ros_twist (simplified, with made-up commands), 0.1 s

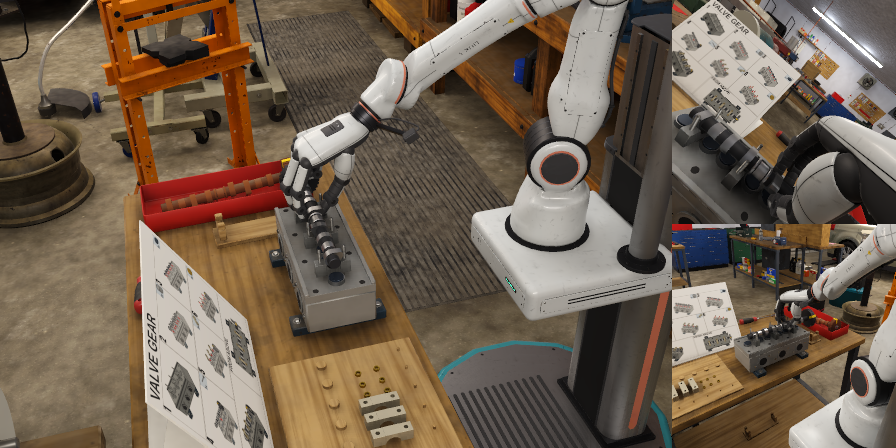R 537 -69 147, 25 0 -97, 96 15 25, 19, tips 22 47 176, 33 91 178, 9 84 178, -14 58 83, -30 58 75. Base. Camera 758 1172 958, -17 -81 -56, -97 24 -5

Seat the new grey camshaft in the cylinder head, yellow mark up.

twist: {linear: {x: 0.002, y: 0.016, z: 0.001}, angular: {x: 0.00, y: 0.00, z: 0.00}}
gripper: {position: 0.004}
thumb: {thumb_x: 0.000, thumb_y: 0.000, thumb_z: 0.000}
index: {index_x: 0.000, index_y: 0.000, index_z: 0.000}
middle: {middle_x: 0.000, middle_y: 0.000, middle_z: 0.000}
ring: {ring_x: 0.000, ring_y: 0.000, ring_z: 0.000}
little: {little_x: 0.000, little_y: 0.000, little_z: 0.000}
cmd_vel: {linear: {x: 0.000, y: 0.000}, angular: {z: 0.00}}
